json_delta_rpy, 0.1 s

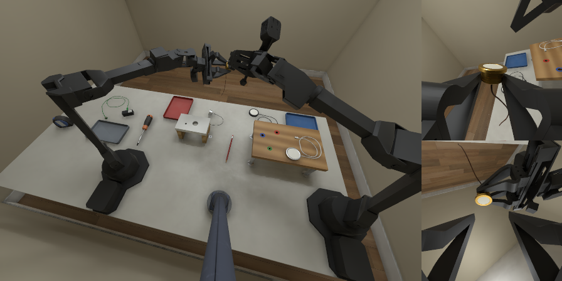R 422 35 1156, 76 55 -35, -41 82 40, 49. L 472 67 1099, 39 -87 -30, -87 -24 -43, 26. Camera -93 15 1434, 52 11 -85, 22 -98 0

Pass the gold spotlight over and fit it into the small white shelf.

{"right": {"position": {"x": 0.1, "y": 0.5, "z": 0.7}, "rotation": {"roll": 0.1, "pitch": -0.1, "yaw": 0.1}}, "left": {"grip": 0.25}}
